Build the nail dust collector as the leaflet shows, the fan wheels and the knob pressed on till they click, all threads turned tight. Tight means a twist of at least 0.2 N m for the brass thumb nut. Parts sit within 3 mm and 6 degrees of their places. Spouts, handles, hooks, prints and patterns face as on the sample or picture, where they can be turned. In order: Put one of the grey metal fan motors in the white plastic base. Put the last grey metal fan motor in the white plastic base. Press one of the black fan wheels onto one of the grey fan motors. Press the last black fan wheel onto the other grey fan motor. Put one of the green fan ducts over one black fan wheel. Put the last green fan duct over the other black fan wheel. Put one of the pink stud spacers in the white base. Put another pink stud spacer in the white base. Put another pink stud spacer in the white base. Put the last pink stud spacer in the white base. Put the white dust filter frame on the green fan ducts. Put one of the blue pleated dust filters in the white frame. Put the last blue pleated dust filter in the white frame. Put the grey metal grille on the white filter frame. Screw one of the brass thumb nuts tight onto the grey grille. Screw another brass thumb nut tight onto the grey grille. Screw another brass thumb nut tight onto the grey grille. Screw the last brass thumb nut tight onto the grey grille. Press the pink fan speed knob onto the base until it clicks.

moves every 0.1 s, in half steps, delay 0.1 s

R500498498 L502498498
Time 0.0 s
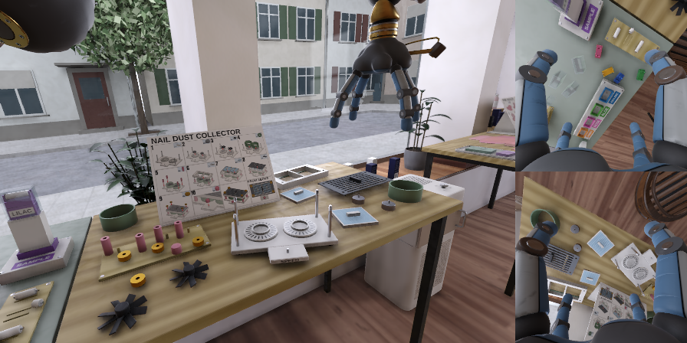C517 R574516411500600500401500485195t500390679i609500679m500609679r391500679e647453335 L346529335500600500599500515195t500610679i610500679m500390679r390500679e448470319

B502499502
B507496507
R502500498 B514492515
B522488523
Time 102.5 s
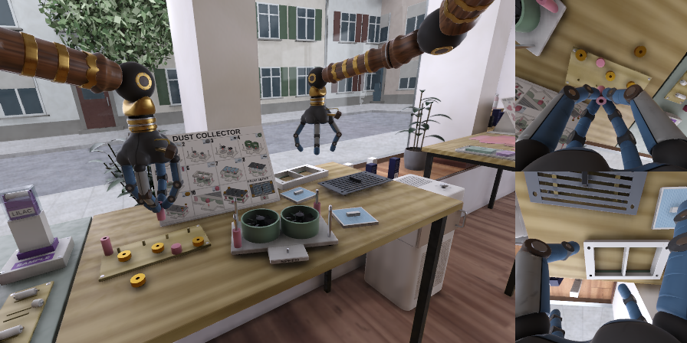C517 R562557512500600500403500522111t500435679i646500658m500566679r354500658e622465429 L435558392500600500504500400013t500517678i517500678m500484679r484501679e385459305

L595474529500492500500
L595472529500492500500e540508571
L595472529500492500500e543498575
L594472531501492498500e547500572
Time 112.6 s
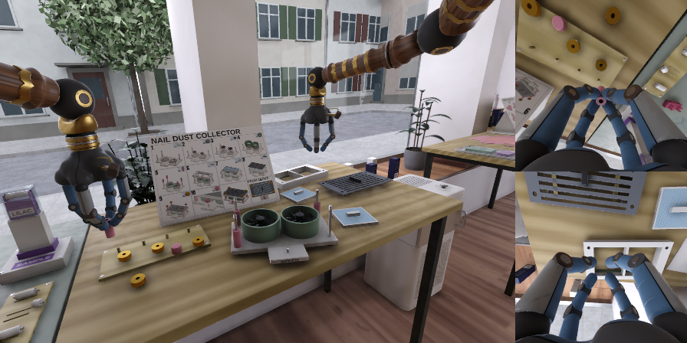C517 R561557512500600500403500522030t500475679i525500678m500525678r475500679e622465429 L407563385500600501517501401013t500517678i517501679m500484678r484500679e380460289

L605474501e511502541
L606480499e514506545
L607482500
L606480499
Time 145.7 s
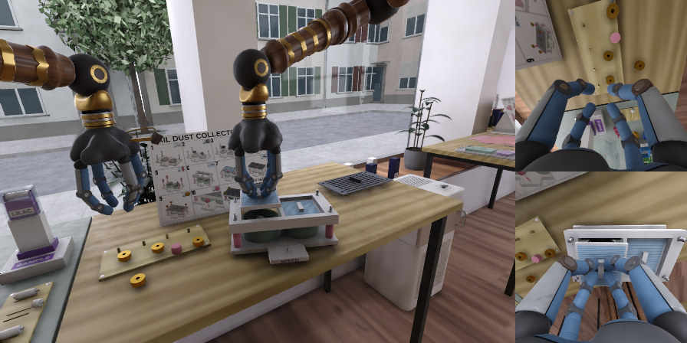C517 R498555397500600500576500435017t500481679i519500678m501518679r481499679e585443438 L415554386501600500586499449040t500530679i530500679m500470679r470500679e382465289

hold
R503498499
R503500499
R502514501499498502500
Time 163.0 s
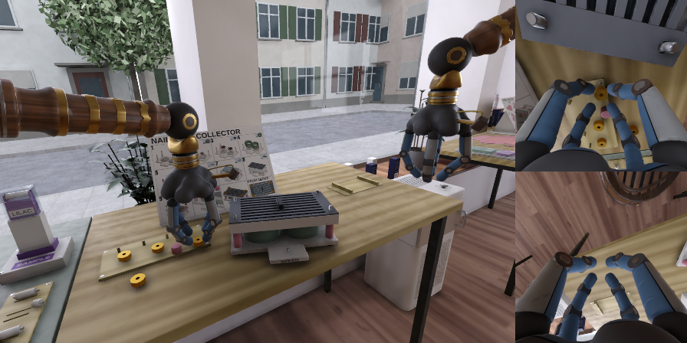C517 R612554407500600500424500565030t500475678i525500679m500525678r475500679e694431370 L457581390500600500586500449040t500530679i530500679m500470679r470500679e397485308

L499522497500498500500t500495500i495500500
Lt500495500i494500500m500506500r506500500e503500508
L502502496500500500500t500495500i495500500m500506500r506500500
Lt500495500i495500500m500506500r506500500
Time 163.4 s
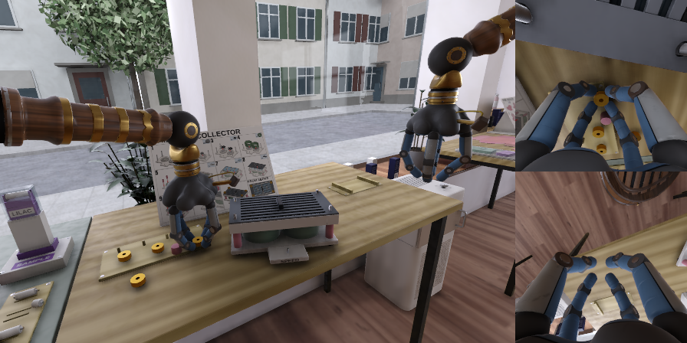C517 R612554407500600500424500565030t500475678i525500679m500525678r475500679e694431370 L457584390500600500587500450027t500523679i524500679m500477679r477500679e398487308

Lt500499500i494500500m500501500r501500500
L499504497t500496497i493500496m500507496r507500496
Lt500491494i487500492m500514492r514500492
Lt500487493i483500489m501519489r520500489
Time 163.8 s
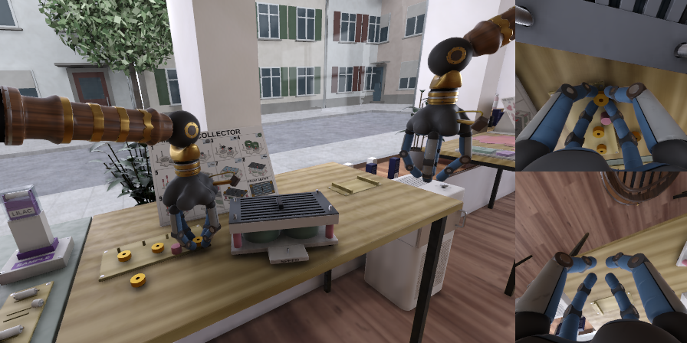C517 R612554407500600500424500565030t500475678i525500679m500525678r475500679e694431370 L457584390500600500586500450024t500522679i521500679m499479679r479500679e398486308

Lt500488494r518500490
L499500497
L501490498i484500491m500517491
L501476498r517499491
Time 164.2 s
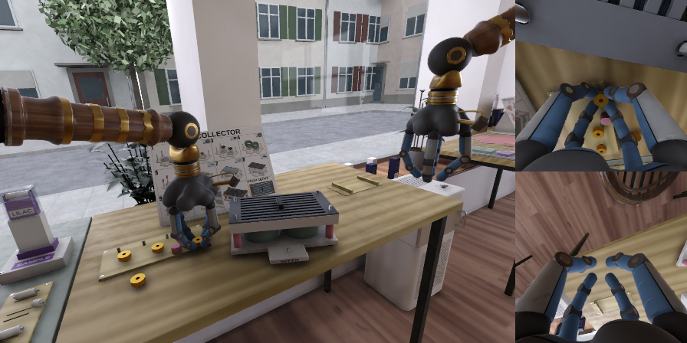C517 R612554407500600500424500565030t500475678i525500679m500525678r475500679e694431370 L457584390500600500586500450022t500521678i521500678m500479678r480500678e398487308

L499452497
L502432496e486470506
L517418502e490464520
L538414510e500468536
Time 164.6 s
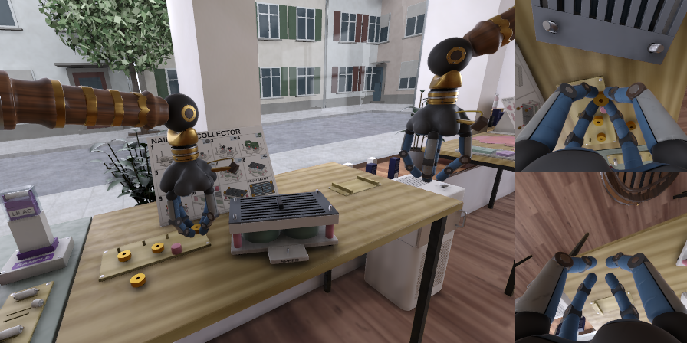C517 R612554407500600500424500565030t500475678i525500679m500525678r475500679e694431370 L458573390500600500587500450022t500521678i521500678m500479678r479500679e396483308

L564428516500494500500e518484554
L583448521500490500500e535498564
R499498497 L597466526500486500500e549508571
L601480526500484500500e557514573
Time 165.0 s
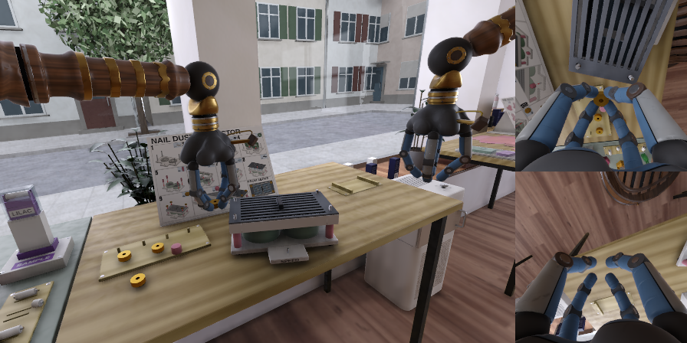C517 R612554407500600500424500565030t500475678i525500679m500525678r475500679e694431370 L473559395500600500589500454022t500521678i521500678m500479678r479500679e399479318

L602488524500484500500e563516571
L600490523500484500500e566516569
L601488526501484498500e570512566
L601488526501484498500e574510563
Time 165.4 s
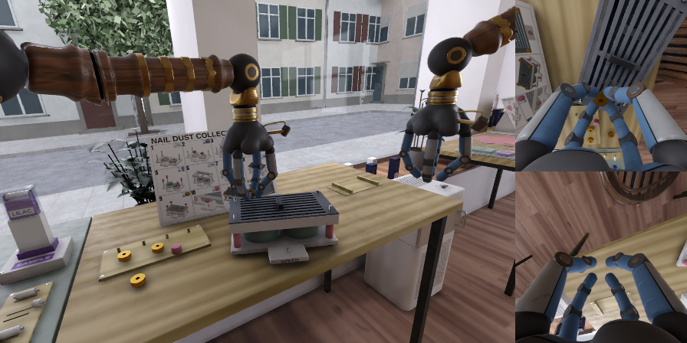C517 R612554407500600500424500565030t500475678i525500679m500525678r475500679e694431370 L495556401499600499594500466022t500521678i521500678m500479678r479500679e412482334

L601488526503484499500e578506563
L601490526503484499500e580506560
L601488526503486499500e584504555
L598488524500486500500e586500552
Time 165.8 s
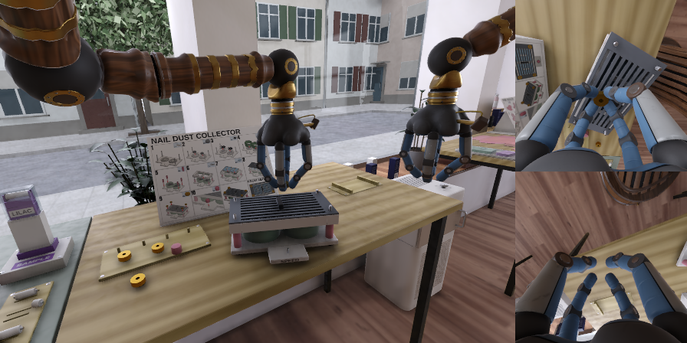C517 R612554407500600500424500565030t500475678i525500679m500525678r475500679e694431370 L518554407500600499598500478022t500521678i521500678m500479678r479500679e429483348

L590490522501486498500e578496545
L578490519503486499500
L552492512503492499500
L530494506
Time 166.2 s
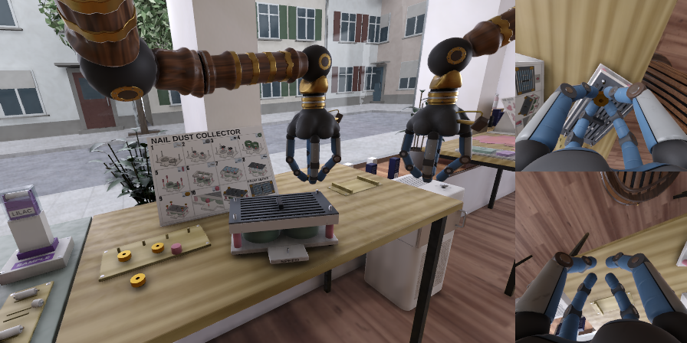C517 R612554407500600500424500565030t500475678i525500679m500525678r475500679e694431370 L537552412499600499599501488022t500521678i521500678m500479678r479500679e446483357

hold
L501498498i484501491m501517491r518499490
L499498497
hold
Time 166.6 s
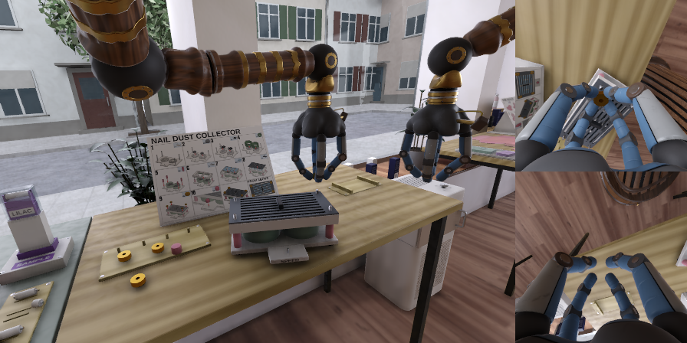C517 R612554407500600500424500565030t500475678i525500679m500525678r475500679e694431370 L539552413500600500599500488022t500521678i521500678m500479678r480500678e450483359

L499500497
L499512497
L499524497
L499530497
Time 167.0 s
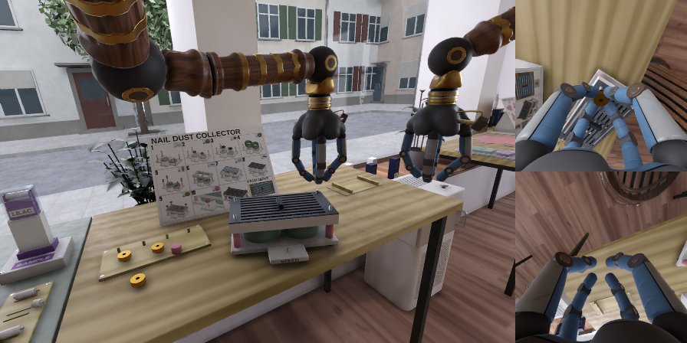C517 R612554407500600500424500565030t500475678i525500679m500525678r475500679e694431370 L539554413500600500599500488022t500521678i521500678m500479678r480500678e450483359

L497530496e505508498
L500522496e504504500
L499512497e504502500
L499510497
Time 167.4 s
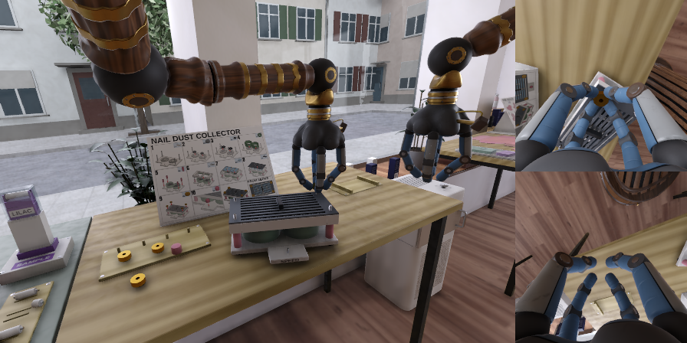C517 R612554407500600500424500565030t500475678i525500679m500525678r475500679e694431370 L539560413500600500599500488022t500521678i521500678m500479678r480500678e450486358

L499510497
L499506497
L499500497
hold
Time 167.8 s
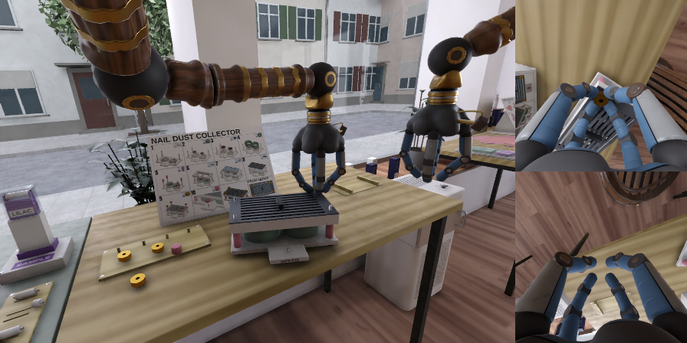C517 R612554407500600500424500565030t500475678i525500679m500525678r475500679e694431370 L539562413500600500599500488022t500521678i521500678m500479678r480500678e451487357

hold
L501498498500542500500
L501498498500584500500i485501492m500516491r517500491e497466519
L501498498501598498500
L499498497501600498500e497464519
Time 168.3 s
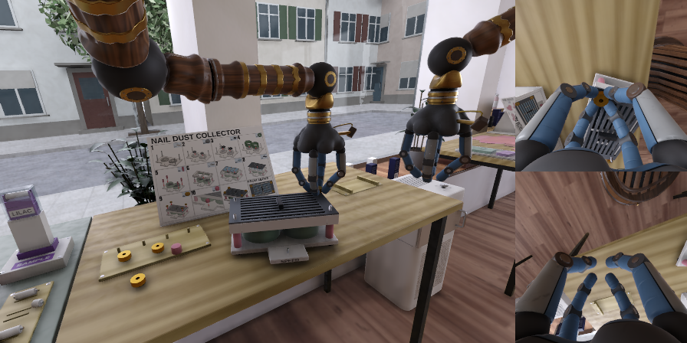C517 R612554407500600500424500565030t500475678i525500679m500525678r475500679e694431370 L539562413500600500587500450022t500521678i521500678m499479678r479500679e450483359

L499498497500600500500
L501498498500598500500e503464517
L501498498500596500500
L499498497501596498500e502470514
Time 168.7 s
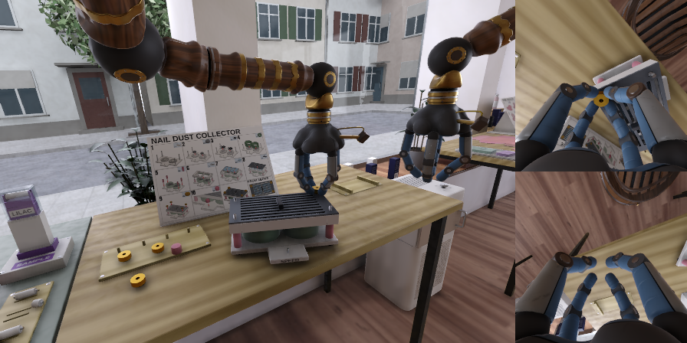C517 R612554407500600500424500565030t500475678i525500679m500525678r475500679e694431370 L539562413500600500529500404022t500521678i521500678m499479678r479501679e449476362

L499498497501596498500
L499498497500596500500t500489494i486502493m501515492r517498491e506472514
L501498498500596500500
L501498498500596500500e509472513
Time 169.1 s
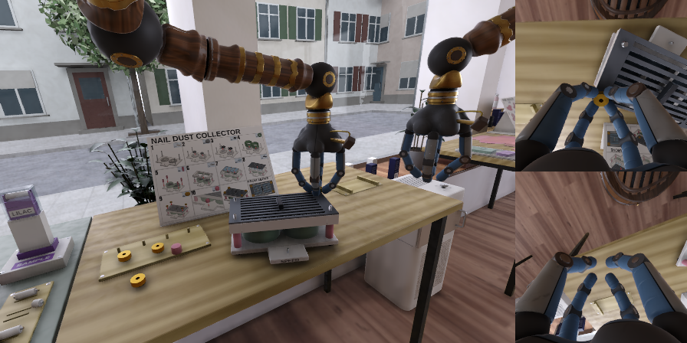C517 R612554407500600500424500565030t500475678i525500679m500525678r475500679e694431370 L539562413500600500458500409022t500521678i521500678m499479678r479500679e449469365

L499498497500596500500
L499498497500596500500e508476511
L501498498500596500500
L499498497500596500500e510478512
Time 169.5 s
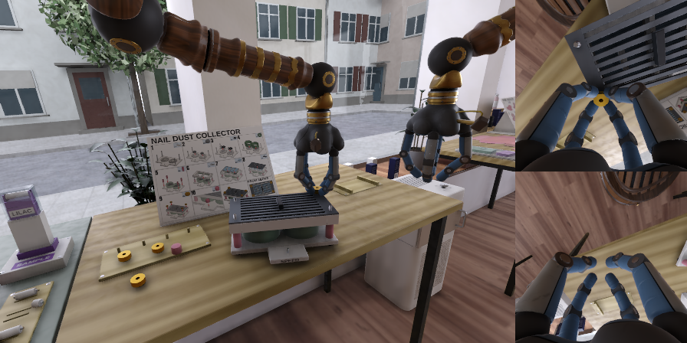C517 R612554407500600500424500565030t500475678i525500679m500525678r475500679e694431370 L539562413500600500408500460022t500521678i521501678m500479678r480500678e449463367

L500498496500596500500
L500498496500596500500e509480509
L499498497500596500500
L499498497500596500500e510482507
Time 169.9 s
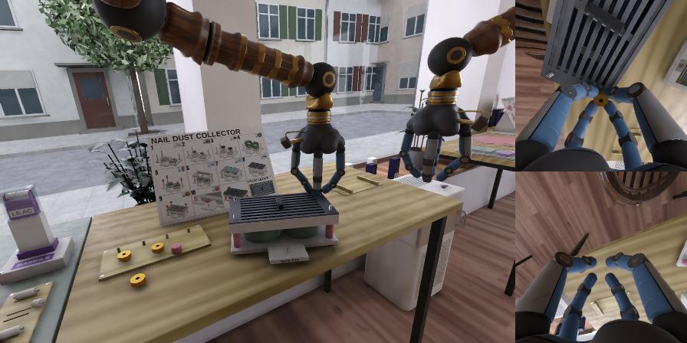C517 R612554407500600500424500565030t500475678i525500679m500525678r475500679e694431370 L539562413500600500405500532022t500521678i521501678m500479678r480500678e450459369

L499498497500596500500
L499498497500594500500e510484507
L499498497500594500500
L499498497500596500500e510484507
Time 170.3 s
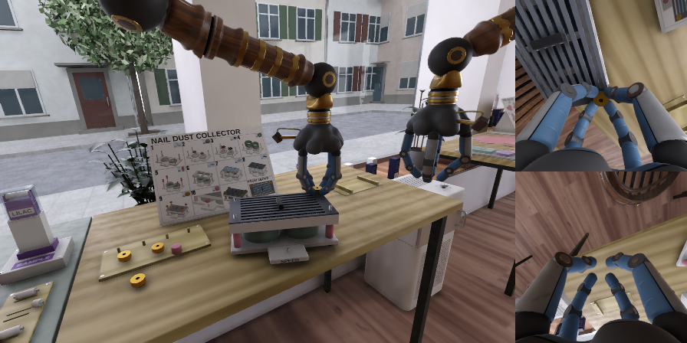C517 R612554407500600500424500565030t500475678i525500679m500525678r475500679e694431370 L539562413500600500450500587022t500521678i521501678m500479678r480500678e451455370

L499498497500598500500t500491496i488500494m500512494r513500494
L499500497500598500500t500497499i495500498m500505498r505500498e509488504
L499500497501596498500t500501500i501500500m500499500r499500500
L499500497501544498500t500501500e505496503
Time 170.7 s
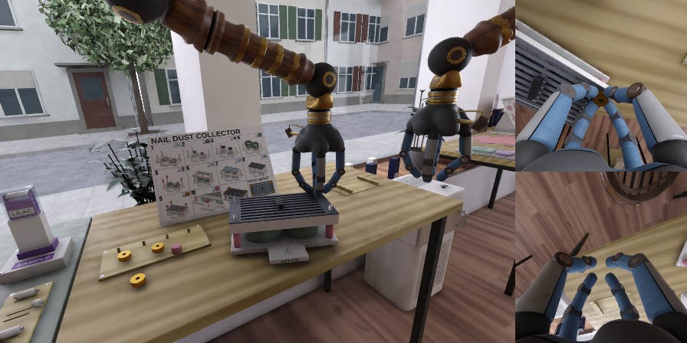C517 R612554407500600500424500565030t500475678i525500679m500525678r475500679e694431370 L539562413500600500522500598023t500521679i522500679m500479679r479500679e452451371

L499500497500466500500t500502499i502501499m500499499r498500499
L499498497500418500500t500502500i502501500m500498500r498500500e503512499
L499498497500404500500t500505500i505500500m500495500r494500500
L499498497500404500500t500507500i506499500m500493500r492500500e501514498
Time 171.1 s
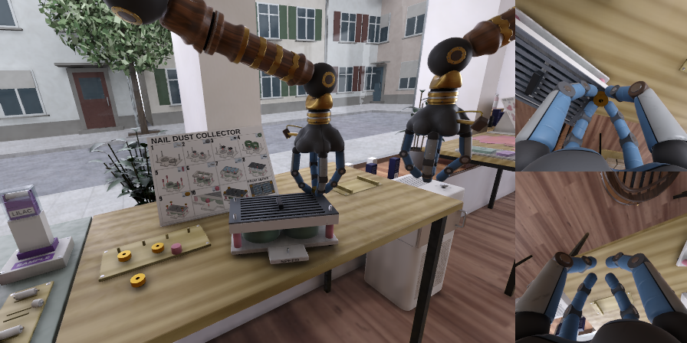C517 R612554407500600500424500565030t500475678i525500679m500525678r475500679e694431370 L539562413500600500495500600029t500524678i524501679m500476679r476500679e452452371

L499500497500404500500t500505500r494500500
L499498497500404500500m500497500r497500500
L500498496500404500500e502518496
L499498497500404500500
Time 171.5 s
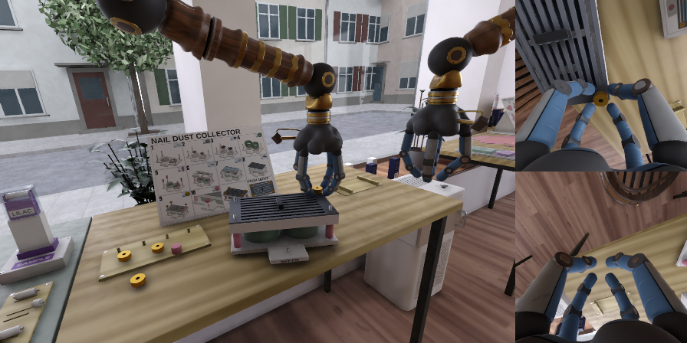C517 R612554407500600500424500565030t500475678i525500679m500525678r475500679e694431370 L539562413500600499429501571040t500530679i530500679m500470679r470500679e451456370

L499498497500404500500e502516496
L499500497500404500500
L499500497500404500500
L499500497500404500500e503522495
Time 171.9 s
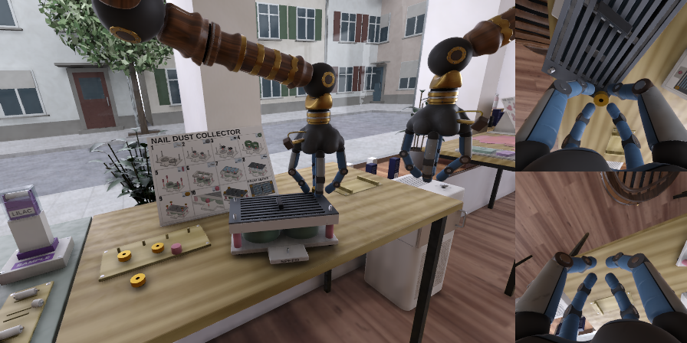C517 R612554407500600500424500565030t500475678i525500679m500525678r475500679e694431370 L539562413500600500400500505040t500530679i530500679m500470679r470500679e450459369

L499498497500404500500
L500498496500404500500e504522496
L500498496500404500500
L499498497500406500500e504524493
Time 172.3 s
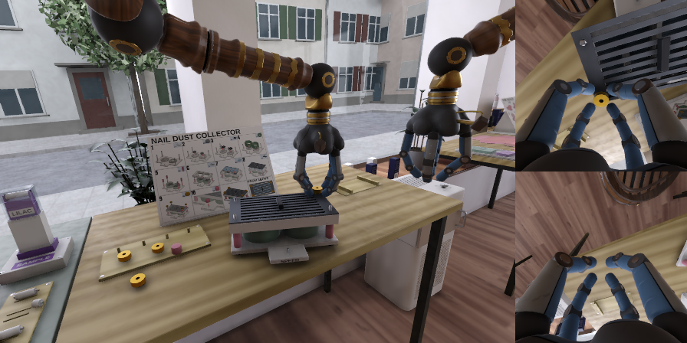C517 R612554407500600500424500565030t500475678i525500679m500525678r475500679e694431370 L539562413500600500417500444040t500530679i530500679m500470679r470500679e449464367

L499498497500406500500
L499498497500404500500e505524494
L499500497500404500500
L499498497502404501500
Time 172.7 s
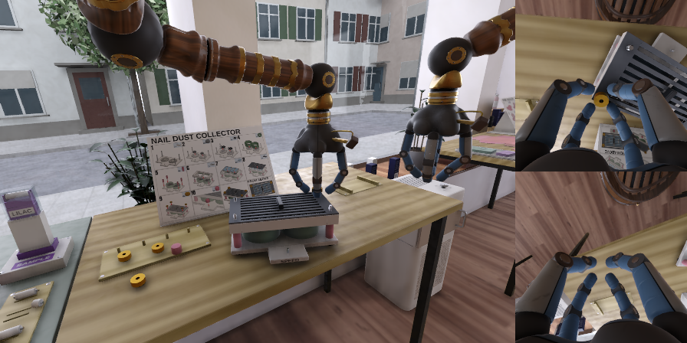C517 R612554407500600500424500565030t500475678i525500679m500525678r475500679e694431370 L539562413500600500484500401040t500530679i530500679m500470679r470500679e449470365

L499498497502404501500e507530490
L499498497500404500500
L499498497500404500500e508530488
L500500496500402500500
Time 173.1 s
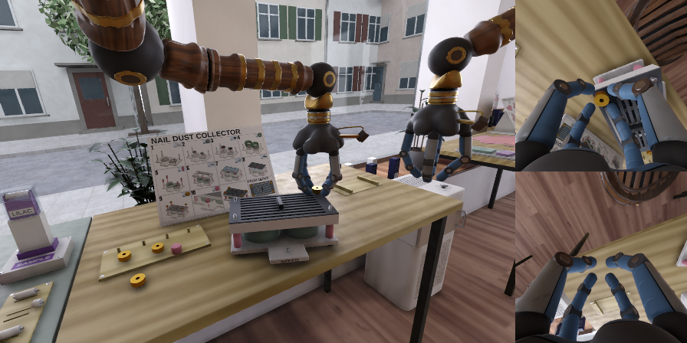C517 R612554407500600500424500565030t500475678i525500679m500525678r475500679e694431370 L539562413500600500554500416040t500530679i530500679m500470679r470500679e449477362

L501500498502400501500t500495500i496500500m500505500r504500500e511532487
L500500496500400500500
L499498497500412500500i496500500m500505500r505500500e511528487
L499498497502450501500t500495500i495500500m500505500r505500500
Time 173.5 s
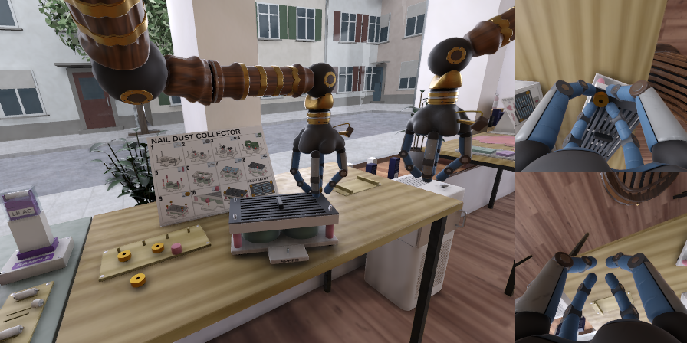C517 R612554407500600500424500565030t500475678i525500679m500525678r475500679e694431370 L539562413500600500594500467033t500526679i528500679m500473679r473500679e450484358

Lm500505500r505500500
Lt500496500i495500500m500505500r505500500
Lt500501500i495500500m500500499r502500500
L499500497500514500500t500501500i498500500m500500499r500500499
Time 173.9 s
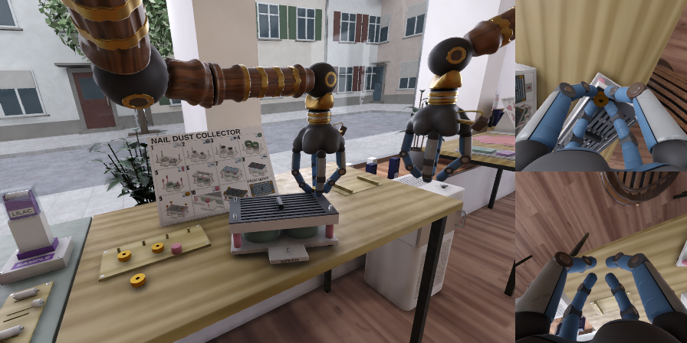C517 R612554407500600500424500565030t500475678i525500679m500525678r475500679e694431370 L539562413500600500599500489026t500522679i523500679m500477680r477500680e451486357

L499500497500550500500t500495498i495500497m500508497r507500497
L499500497500584500500t500490496i489500494m500514494r513500494e497468519
L499498497500600500500t500488494i484500491m500518491r518500491
L499496497500602500500e497462519
